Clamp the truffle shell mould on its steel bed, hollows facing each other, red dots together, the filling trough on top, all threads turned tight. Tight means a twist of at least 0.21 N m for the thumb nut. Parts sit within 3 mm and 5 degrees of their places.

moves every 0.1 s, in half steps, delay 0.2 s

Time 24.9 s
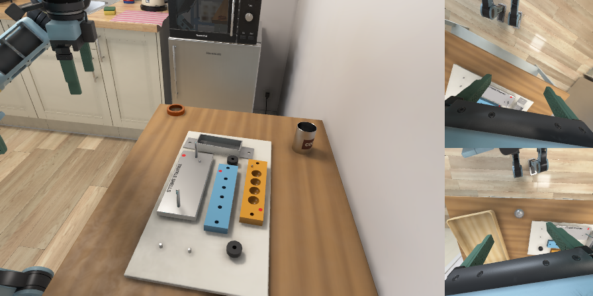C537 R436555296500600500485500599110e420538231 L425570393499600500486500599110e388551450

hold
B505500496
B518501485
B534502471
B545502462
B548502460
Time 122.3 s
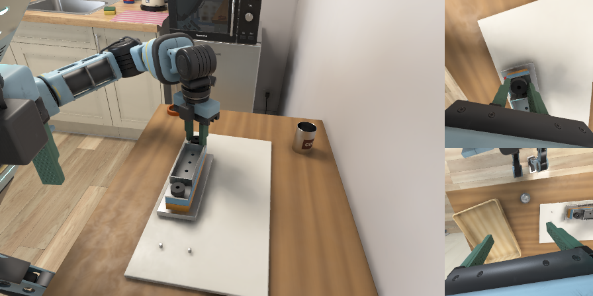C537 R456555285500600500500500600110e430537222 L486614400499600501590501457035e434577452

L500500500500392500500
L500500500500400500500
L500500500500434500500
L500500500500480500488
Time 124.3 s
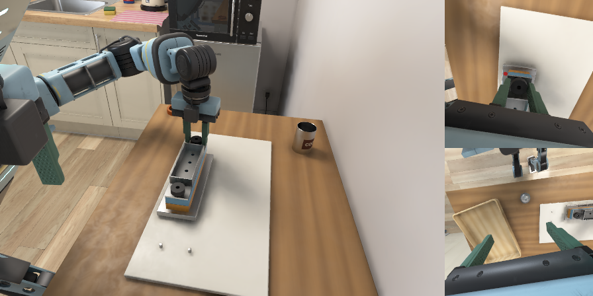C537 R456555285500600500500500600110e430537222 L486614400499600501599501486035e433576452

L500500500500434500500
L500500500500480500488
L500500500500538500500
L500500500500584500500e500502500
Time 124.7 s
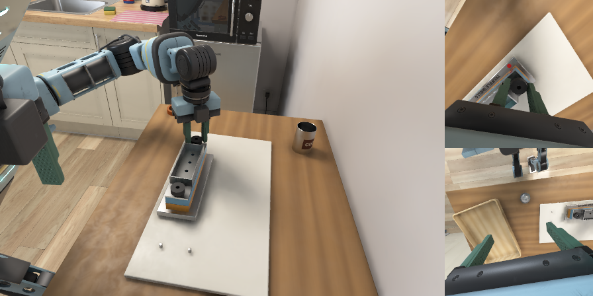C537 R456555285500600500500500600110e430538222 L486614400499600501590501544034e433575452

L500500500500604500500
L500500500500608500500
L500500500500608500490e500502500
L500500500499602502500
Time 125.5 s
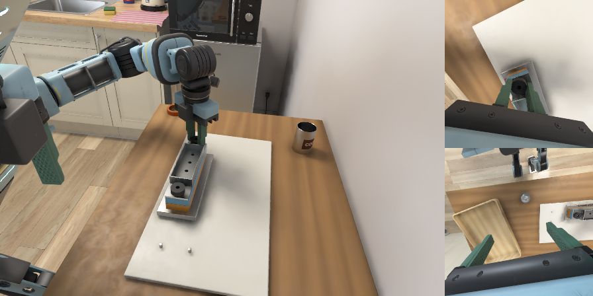C537 R456555285500600500500500600110e430538222 L486614400499600500572501431029e434577452

L498500499499396502500
L500500500500392500500
L500500500500392500500e498492499
L500500500500398500500
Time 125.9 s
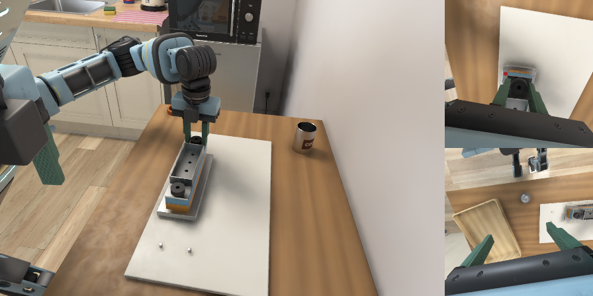C537 R456555285500600500500500600110e430538222 L486614400499600500599501485035e433576452

L500500500500434500500
L500500500500480500488
L500500500500538500500
L500500500500584500500e500500500
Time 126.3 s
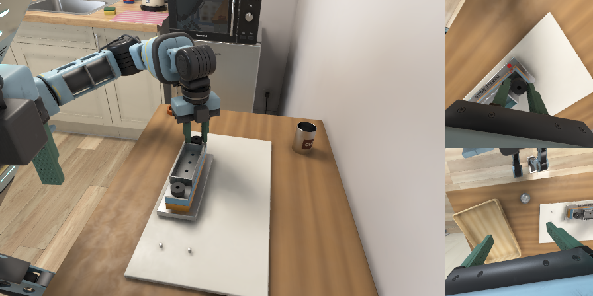C537 R456555285500600500500500600110e430538222 L486614400499600500590501543032e433575452

L500500500500604500500
L500500500500608500500
L500500500500608500500e503502497
L500500500500600500500
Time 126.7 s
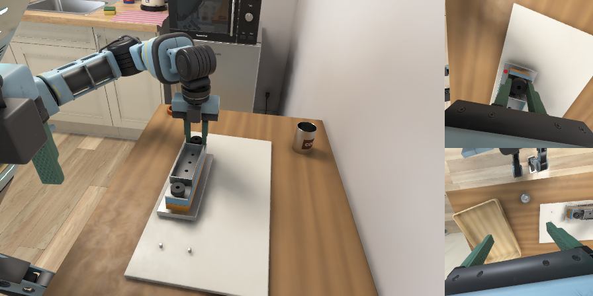C537 R456555285500600500500500600110e430537222 L486614400499600500596501473031e433577452

L500500500500566500500
L500500500500520500510
L500500500500462500504
L500500500500416500500
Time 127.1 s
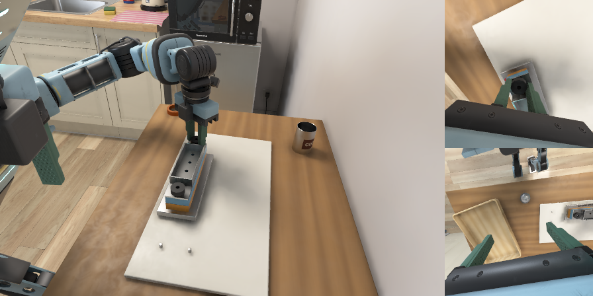C537 R456555285500600500500500600110e430538222 L486614400499600500573501431035e434577452

L500500500500396500500e498492499
L500500500500392500500
L500500500500392500500
L500500500500398500500e498492499
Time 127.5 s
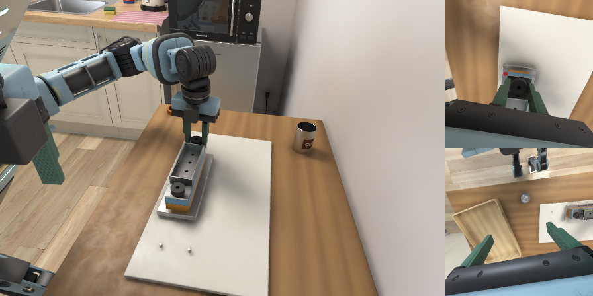C537 R456555285500600500500500600110e430537222 L486614400499600500600501496035e433576452

L500500500500434500500
L500500500500480500488
L500500500499538502500
L500500500499586502500
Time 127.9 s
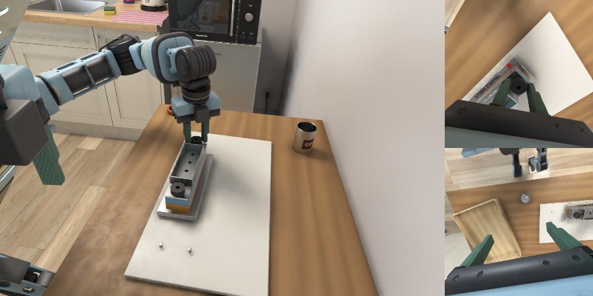C537 R456555285500600500500500600110e430537222 L486614400499600501590500543030e433575452

L500500500500606500500e500502500
L500500500500608500500
L500500500500608500490
L500500500500600500500
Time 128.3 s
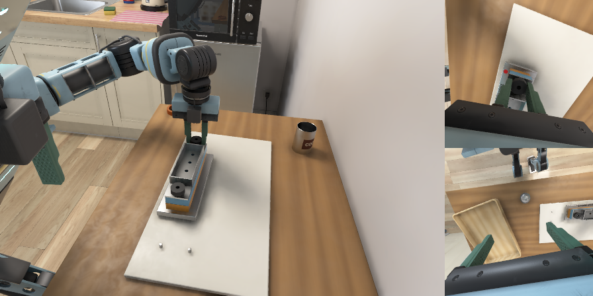C537 R456555285500600500500500600110e430537222 L486614400499600501596501473029e433576452

L500500500500566500500e502502501
L500500500500520500510
L500500500500462500506
L500500500500416500500e496492499
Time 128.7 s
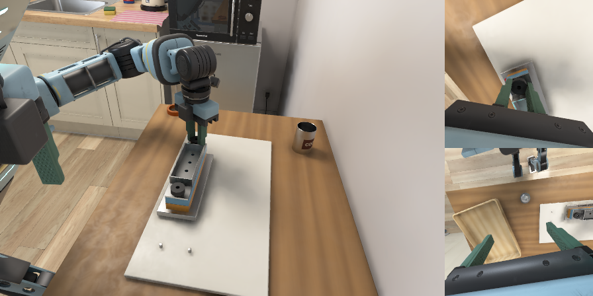C537 R456555285500600500500500600110e430537222 L486614400499600501573501431037e434577452

L500500500500396500500
L500498500500392500500
L500498500500392500500e498490499
L500502500500398500500
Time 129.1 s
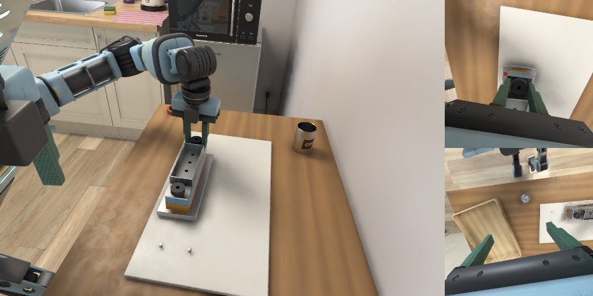C537 R456555285500600500500500600110e430538222 L486614400499600501599501486035e433576452

L500500500500434500500
L500500500500472500500
hold
hold
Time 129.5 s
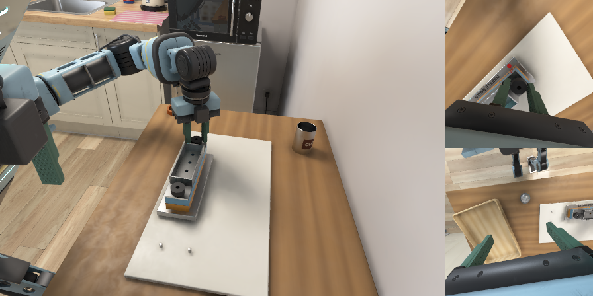C537 R456555285500600500500500600110e430537222 L486614400499600501590501544035e433575452

L500500500500546500488
L500500500500592500500
L500502500500606500500e500502500
L500502500500608500500
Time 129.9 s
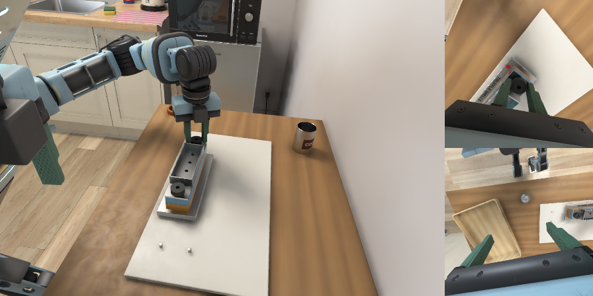C537 R456555285500600500500500600110e430538222 L486614400499600501597501524031e433575452

L500502500500608500500
L500502500500600500500
L500502500500566500500e502502501
L500502500500520500510
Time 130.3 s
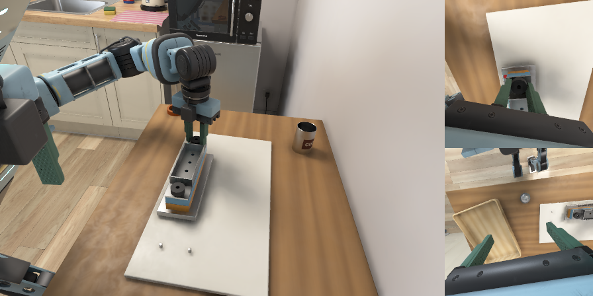C537 R456555285500600500500500600110e430537222 L486614400499600500579501439031e434577452

L500502500500462500504
L500502500500414500500e498494499
L500500500500396500500
L500498500500392500500
